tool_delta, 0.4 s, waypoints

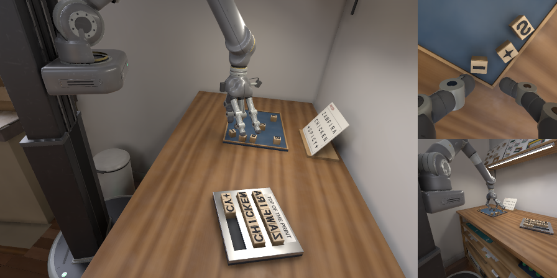R 116 400 785, 2 100 -6, 36 -6 -93, 30, tips 0 -28 176, 30 123 159, 0 26 178, -30 124 157. Base. Camera 484, 3 53 85, 100 -5 0

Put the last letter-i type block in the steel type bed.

R506489516501500504500t500501500i500502498m500500500r500500500 B500500500
